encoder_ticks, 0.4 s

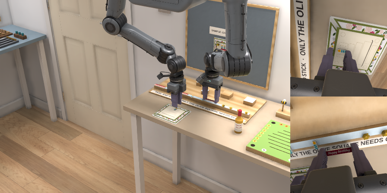R joints -9 12 -41 89 -11 -74 52, 256 -64 63, 0 0 -100, 2 -100 0, 53. L joints 4 26 -73 91 -27 -64 10, 153 67 41, 0 0 -100, -100 -1 0, 24. Torso joints 772. Base. Camera -1145 -850 963, 66 57 -48, 64 -77 -4
1944,2188,1583,3062,1922,1210,2637,53,2098,2347,1212,3086,1740,1317,2165,24,772,0,0,2048

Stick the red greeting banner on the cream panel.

1915,2263,1388,3132,2065,1218,2707,50,2080,2286,1425,3092,1525,1252,2179,31,772,0,0,2048
